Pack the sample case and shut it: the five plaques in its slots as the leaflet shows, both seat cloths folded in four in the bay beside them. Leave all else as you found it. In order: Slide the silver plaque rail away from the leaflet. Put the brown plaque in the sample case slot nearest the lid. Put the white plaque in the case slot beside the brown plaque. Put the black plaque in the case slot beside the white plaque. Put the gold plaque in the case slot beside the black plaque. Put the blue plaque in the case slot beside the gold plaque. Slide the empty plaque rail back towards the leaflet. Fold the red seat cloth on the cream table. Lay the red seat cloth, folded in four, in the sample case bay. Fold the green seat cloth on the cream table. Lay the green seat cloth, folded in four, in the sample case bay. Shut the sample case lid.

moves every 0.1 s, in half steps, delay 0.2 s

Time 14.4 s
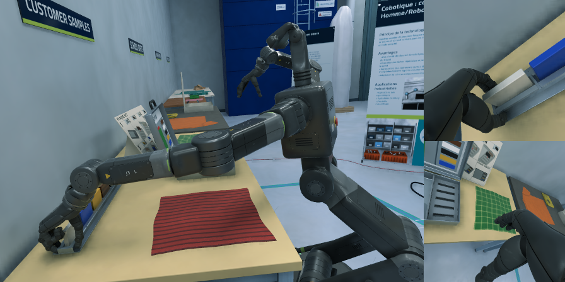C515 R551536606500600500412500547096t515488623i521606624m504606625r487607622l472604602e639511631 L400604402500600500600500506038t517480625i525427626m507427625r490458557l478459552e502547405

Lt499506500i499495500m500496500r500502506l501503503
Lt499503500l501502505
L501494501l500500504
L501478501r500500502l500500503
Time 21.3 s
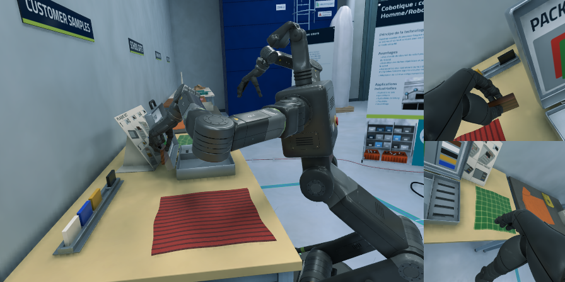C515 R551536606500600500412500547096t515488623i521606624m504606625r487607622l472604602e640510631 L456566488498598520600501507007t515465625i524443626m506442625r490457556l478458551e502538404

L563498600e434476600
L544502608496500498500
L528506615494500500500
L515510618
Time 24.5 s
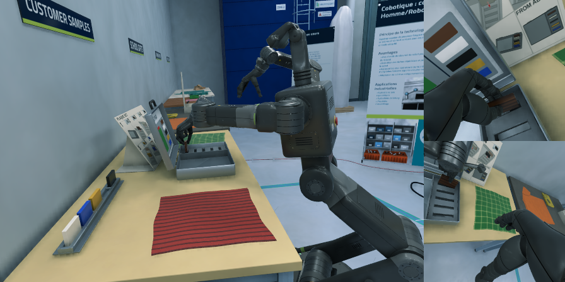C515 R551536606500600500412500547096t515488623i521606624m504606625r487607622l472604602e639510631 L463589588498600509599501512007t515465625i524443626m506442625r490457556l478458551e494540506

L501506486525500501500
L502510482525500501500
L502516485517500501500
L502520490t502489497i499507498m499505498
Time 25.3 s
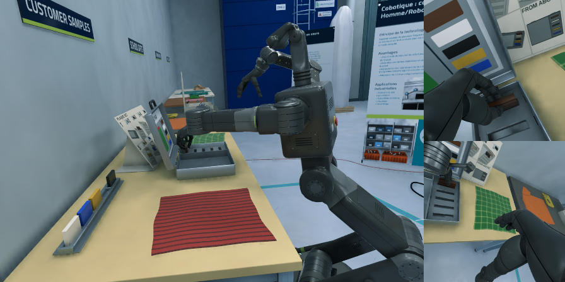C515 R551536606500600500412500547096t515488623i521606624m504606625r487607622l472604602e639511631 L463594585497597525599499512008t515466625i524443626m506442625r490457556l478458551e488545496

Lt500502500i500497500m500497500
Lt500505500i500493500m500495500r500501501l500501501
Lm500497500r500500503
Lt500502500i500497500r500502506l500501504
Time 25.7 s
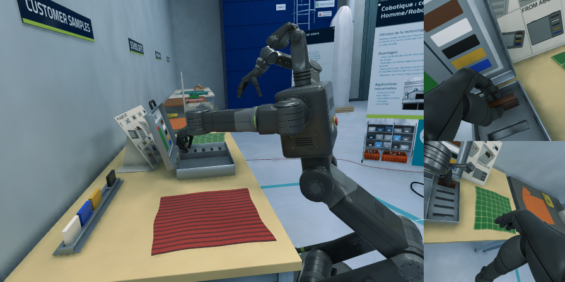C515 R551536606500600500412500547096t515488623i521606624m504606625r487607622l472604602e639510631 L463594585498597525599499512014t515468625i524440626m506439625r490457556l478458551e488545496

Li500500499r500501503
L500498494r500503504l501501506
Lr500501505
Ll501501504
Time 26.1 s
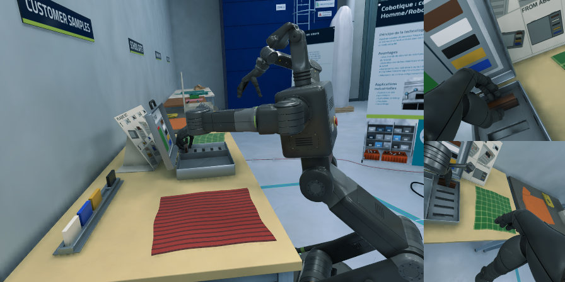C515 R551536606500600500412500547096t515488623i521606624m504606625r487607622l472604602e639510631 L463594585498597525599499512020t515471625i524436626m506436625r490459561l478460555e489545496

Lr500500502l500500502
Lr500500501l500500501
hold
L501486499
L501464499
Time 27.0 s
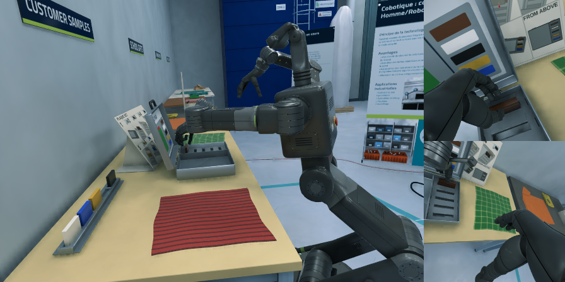C515 R551536606500600500412500547096t515488623i521606624m504606625r487607622l472604602e639510631 L463589585497597525599500512022t514472625i524435625m506435625r490460566l479461559e488543496

L530488392e468496402
L535494380500502500500e472500391
L536498379500502500500e479502393
L536498379e486502392
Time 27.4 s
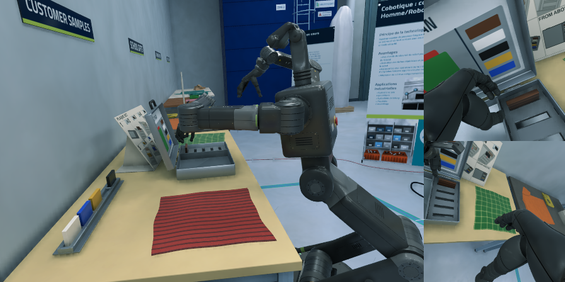C515 R551536606500600500412500547096t515488623i521606624m504606625r487607622l472604602e639510631 L467582569497597526599500512028t514475625i524432625m506431625r490460566l479461559e483539483

L535500377e493502391
L532498377
L528498375
L521500374499502499500
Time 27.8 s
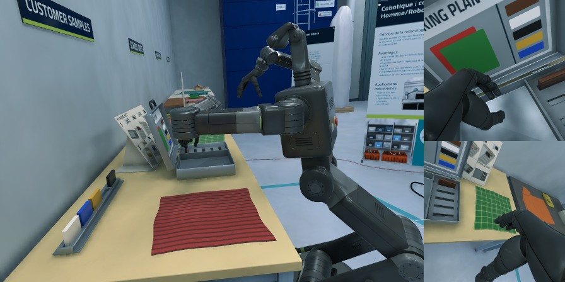C515 R551536606500600500412500547096t515488623i521606624m504606625r487607622l472604602e639511631 L474582546497597526599500511028t514475625i524432625m506431625r490460566l479461559e480539462

L508502374e530500366
L495500372e545498362
L484500375e558500359
L477500378500502500500e574502364
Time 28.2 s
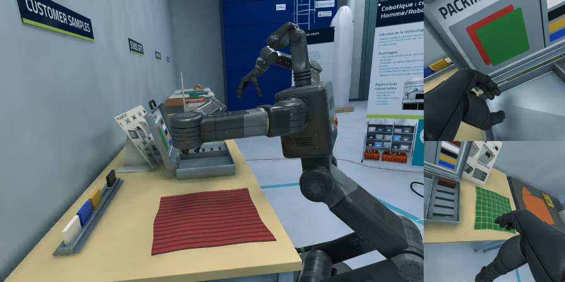C515 R551536606500600500412500547096t515488623i521606624m504606625r487607622l472604602e639511631 L476582521497597526599500510028t514475625i524432625m506431625r490460566l479461559e483540438

L465502381
L457500383
L448502385
L442500388
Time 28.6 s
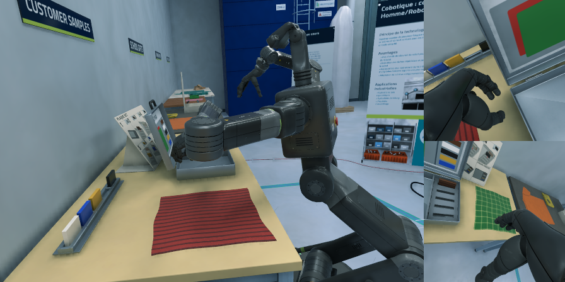C515 R551536606500600500412500547096t515488623i521606624m504606625r487607622l472604602e640511631 L471582498498597526600500509028t514475625i524432625m506431625r490460566l479461559e497540411

L437500395
L432502397500502500500
L426502400
L421502404
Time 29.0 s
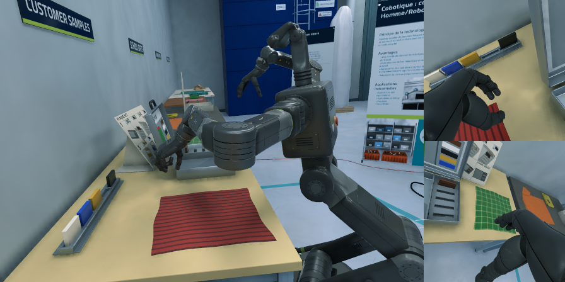C515 R551536606500600500412500547096t515488623i521606624m504606625r487607622l472604602e640511631 L459583476498597526600500509028t514475625i524432625m506431625r490460566l479461559e514540394

L418502407
L417500408
L417500411
L416502409499500501500
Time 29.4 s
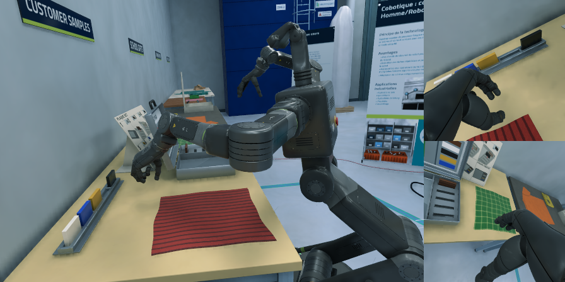C515 R551536606500600500412500547096t515488623i521606624m504606625r487607622l472604602e640511631 L445583459498597526600499508028t514475625i524432625m506431625r490460566l479461559e522540388

L415502412499502501500
L415502412
L415500412
L416500409
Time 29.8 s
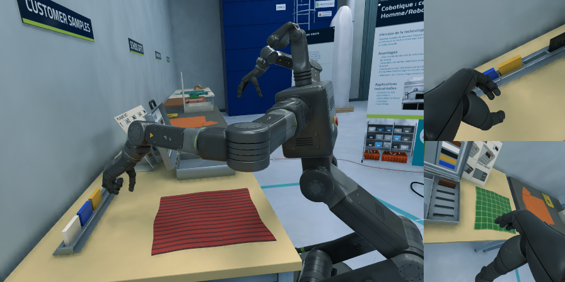C515 R551536605500600500412500547096t515488623i521606624m504606625r487607622l472604602e640511631 L426584440499597526600499507028t514475625i524432625m506431625r490460566l479461559e521540389

L417500411e449500533
L418502412499500501500
L426498421
L444502440
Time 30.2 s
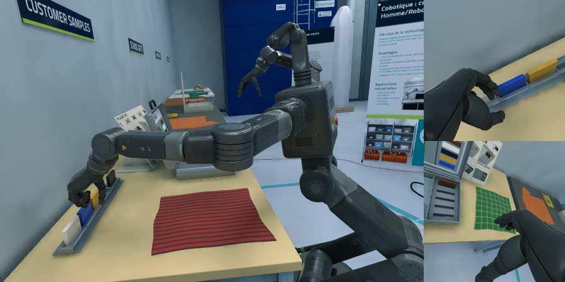C515 R551536605500600500412500547096t515488623i521606624m504606625r487607622l472604602e640511631 L409585422499596526600499507028t514475625i524432625m506431625r490460566l479461559e513541395

L464500463499500501500
hold
hold
L503496500
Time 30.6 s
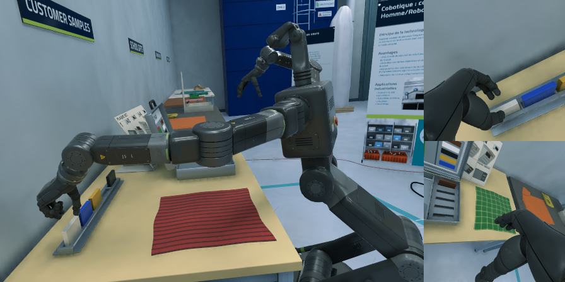C515 R551536606500600500412500547096t515488623i521606624m504606625r487607622l472604602e640511631 L399585411499597526600500507028t514475625i524432625m506431625r490460566l479461559e502541404

hold
L501500501
L503508503
L507520505t501494500i500503500m500503500
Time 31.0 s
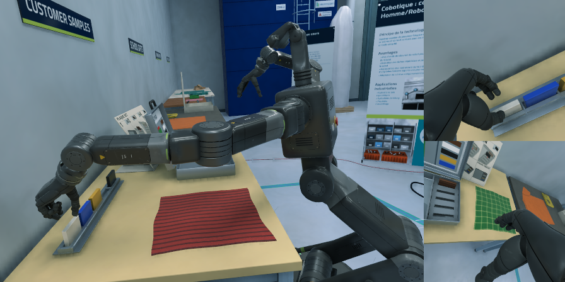C515 R551536605500600500412500547096t515488623i521606624m504606625r487607622l472604602e640510631 L399585411498597526600500507028t514475625i524432625m506431625r490460566l479461559e502541405

L506530503t501492500i500505500m500505500
L504536502t500492500i500505500m500505500
L501534501t500493500i500505500m500506500
L501526501t500494500i500505500m500506500
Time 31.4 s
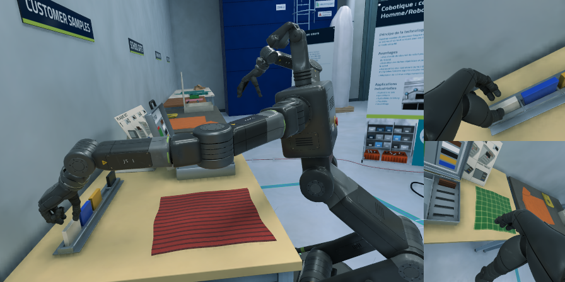C515 R551536605500600500412500547096t515488623i521606624m504606625r487607622l472604602e640510631 L399590411498597526600500507019t515469625i524436625m506435626r490460566l479461559e502542404

L501512501t500494499i500505500m500506500
Lt500499499i500505500m500501500
Lt500494498i499502499m500502499
L501500501t501488496i499503498m500504497r500500498l500500498
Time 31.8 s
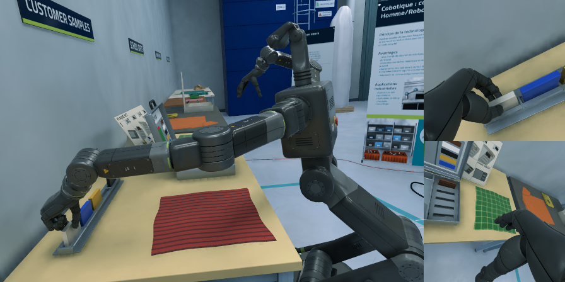C515 R551536606500600500412500547096t515488623i521606624m504606625r487607622l472604602e640510631 L399594411498597526600500507009t515465625i524440626m507441626r490460566l479461559e502544404

Lt502482494i499505497m499507496r500500497l501500497
Li499506498m499507497r500500497
L501494501t501485495r500500497l501499497
L501478501i498507498r500500497
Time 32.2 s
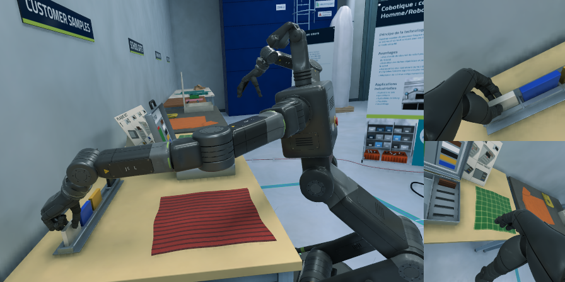C515 R551536606500600500412500547096t515488623i521606624m504606625r487607622l472604602e640510631 L400595411498597526600500507007t515463624i524440625m506441625r490460564l479461557e502544404

L501456501r500500497l500500498
L501434501r500500497l500500498
L504426504
L516430518r500499497l500499498
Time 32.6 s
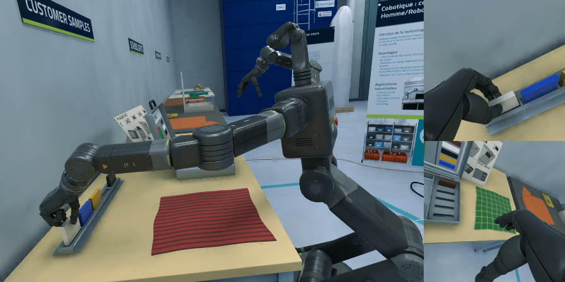C515 R551536605500600500412500547096t515488623i521606624m504606625r487607622l472604602e640510631 L399590411498597526600500507007t515463624i523440625m506440625r490460560l479460554e502543404

L531440534
L554460557497500500500
L571480579r499499499l500499499
L582494591497500500500
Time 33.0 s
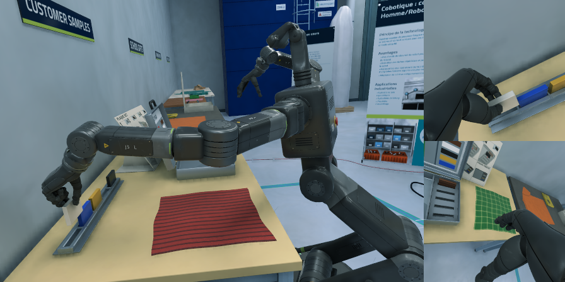C515 R551536606500600500412500547096t515488623i521606624m504606625r487607622l472604602e640511631 L403577415498597525600500507007t515463624i523440625m506440625r490459557l479459552e505540401

L584498594
L586498595499500499500r500498499
L583498595497500497500
L583498595496502498500
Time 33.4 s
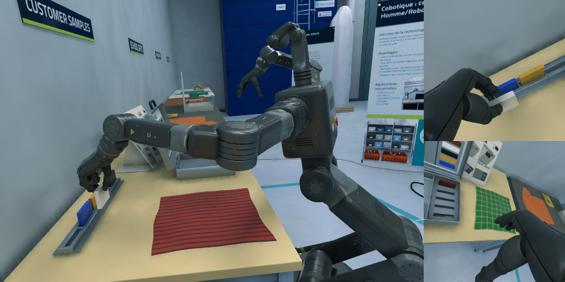C515 R551536605500600500412500547096t515488623i521606624m504606625r487607622l472604602e639510631 L419576432497597523600501507007t515463624i523440625m506441625r490458557l478458551e516540393

L582498593
L584498594499502499500
L582498593499500499500
L580498595
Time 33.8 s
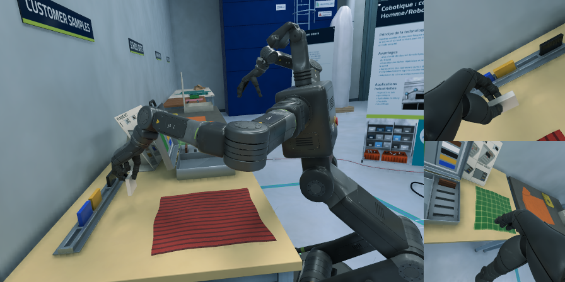C515 R551536606500600500412500547096t515488623i521606624m504606625r487607622l472604602e639510631 L435576450498598521600501507007t515463624i523440625m506441625r490457556l478458551e520540390

L577498597496500498500
Re499500499 L576498599e456496529
L571500600e446490538
L567496601497502500500
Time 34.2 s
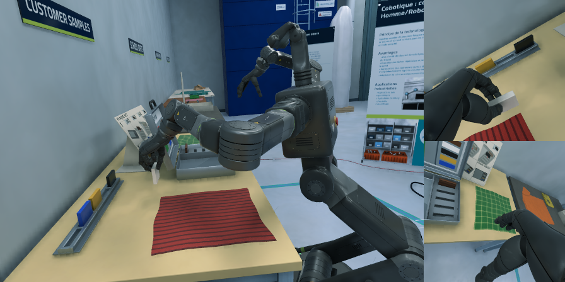C515 R551536606500600500412500547096t515488623i521606624m504606625r487607622l472604602e639510631 L451576468498598519600501507007t515463624i523440625m506441625r490457556l478458551e517540392

L564498604496502498500
L558498606
L555500609496500498500
L549500612
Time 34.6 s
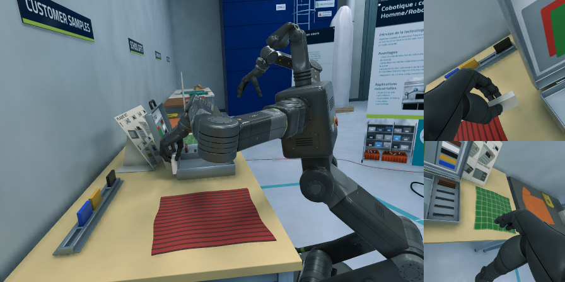C515 R551536606500600500412500547096t515488623i521606624m504606625r487607622l472604602e639511631 L464576488498599517600501507007t515463624i523440625m506441625r490457556l478458551e505538401

L545498616
L538498617499500499500e436484633
L531498615496500498500e449482638
L522498617e462484637
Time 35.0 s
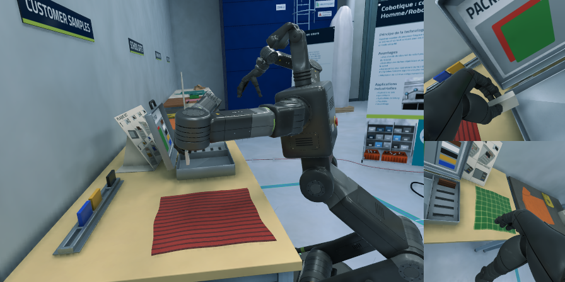C515 R551536606500600500412500547096t515488623i521606624m504606625r487607622l472604602e639511631 L474576510499599515600500507007t515463624i523440625m506441625r490457556l478458551e489536423

L515498621497502500500
L505498622
L498498620497500500500
L494498619t500486496
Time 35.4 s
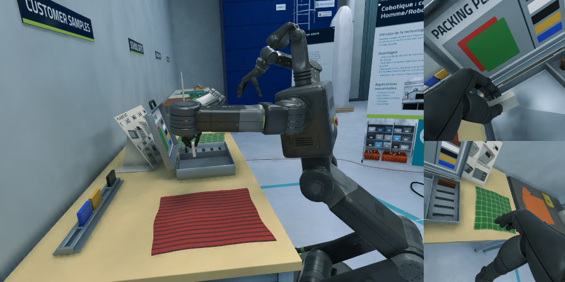C515 R551536606500600500412500547096t515488623i521606624m504606625r487607622l472604602e640510631 L478576534499599513600500506007t515463624i523440625m506441625r490457556l478458551e481533450

L491498618499500501500e515490618
L488498618499500501500
L488496618
L487498617499502501500
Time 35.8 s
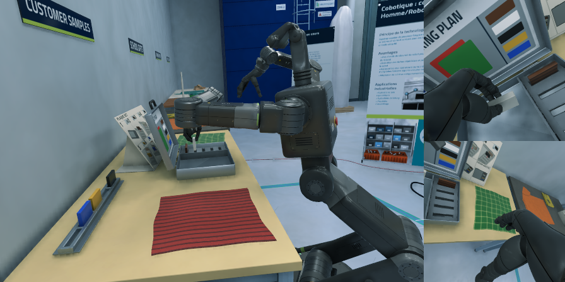C515 R551536606500600500412500547096t515488623i521606624m504606625r487607622l472604602e640510631 L477577558499599510600500507007t514463625i523440625m506440625r490457556l478458551e482533475

L487496611499502501500
L490496590
L492498563500500500500
L494498529
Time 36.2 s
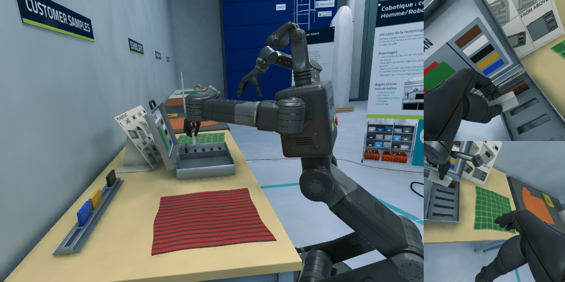C515 R551536606500600500412500547096t515488623i521606624m504606625r487607622l472604602e640510631 L475576581499600508600500506007t514463625i523440625m506440625r490457556l478458551e489532497

L497496508
hold
hold
hold
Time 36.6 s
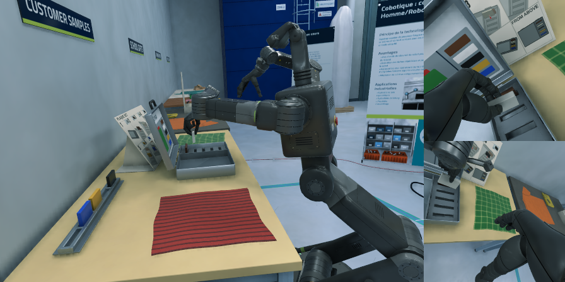C515 R551536606500600500412500547096t515488623i521606624m504606625r487607622l472604602e639510631 L474576587500600508600500506007t514463625i523440625m506440625r490457556l478458551e494532505

L501516499e500502500
L501536499
L502548496501498499500
L502546496
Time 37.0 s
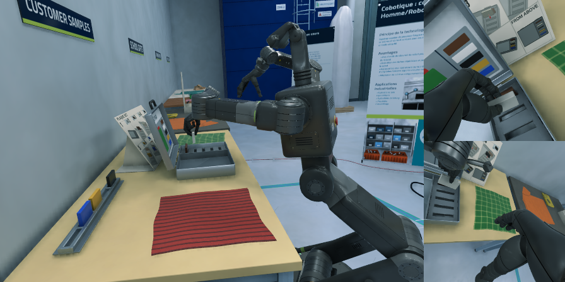C515 R551536606500600500412500547096t515488623i521606624m504606625r487607622l472604602e640510631 L474578587499600508600500506007t514463625i523440625m506440625r490457556l478458551e494533505

L500536497
L501526499
L500516503
L501510504501500499500
